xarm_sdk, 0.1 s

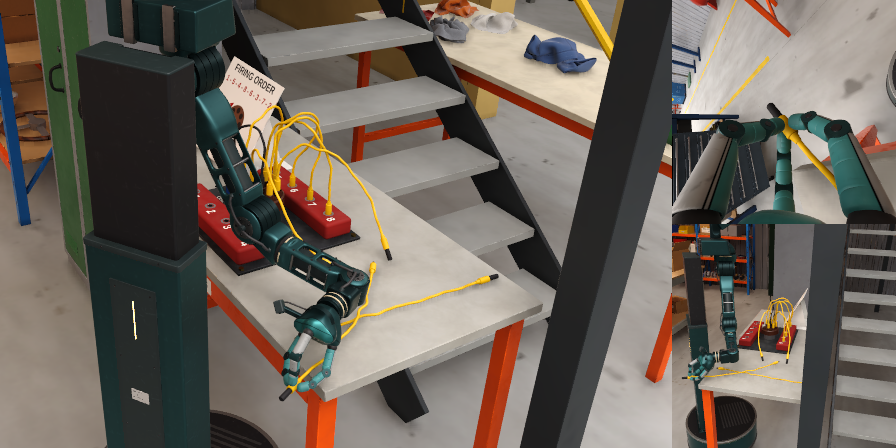R -196 -390 886, -75 8 -66, 65 -7 -75, 9, tips 0 -8 148, 13 7 151, -13 8 151. Base. Camera -1319 -901 1952, 81 32 -50, 40 -91 6
arm.set_servo_cartesian([-196.5, -389.9, 885.8, -131.1, 0.0, 83.8])
arm.set_gripper_position(53)
arm.move_thumb(0.0, -8.2, 148.0)
arm.move_index(12.9, 7.4, 150.8)
arm.move_middle(-13.5, 7.8, 150.9)
base.move(0.0, 0.0, 0.0)

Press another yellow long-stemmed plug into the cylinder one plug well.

arm.set_servo_cartesian([-197.8, -364.2, 880.7, -131.1, 0.0, 79.3])
arm.set_gripper_position(0)
arm.move_thumb(0.0, -5.1, 146.5)
arm.move_index(-8.1, 0.4, 138.8)
arm.move_middle(8.5, -0.2, 137.9)
base.move(-0.2, 0.0, 0.0)
